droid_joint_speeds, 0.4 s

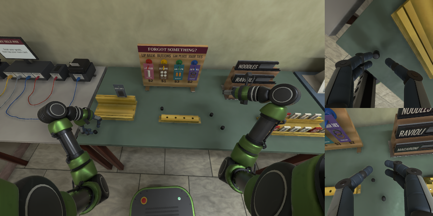R joints 34 17 129 62 -111 87, 551 -369 204, 70 -6 -71, -9 -100 0, 26, tips 0 -22 145, 12 21 146, -12 21 146. L joints 28 9 120 43 -112 124, 467 349 46, 1 0 -100, 64 -77 1, 27, tips 0 23 145, 12 -21 146, -12 -22 147. Torso joints 506. Base. Head -3 54. Camera 106 -3 703, 59 -3 -81, -5 -100 0

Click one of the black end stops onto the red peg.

[0.00, 0.00, 0.00, 0.00, 0.00, 0.00, 0.79, 0.000, 0.000, 0.000, 0.000, 0.000, 0.000, 0.000, 0.000, 0.000, 0.01, -0.02, -0.02, 0.00, 0.02, -0.03, 0.79, 0.000, 0.000, 0.000, 0.000, 0.000, 0.000, 0.000, 0.000, 0.000, 0.000, 0.000, 0.000, 0.000, 0.00, 0.00]
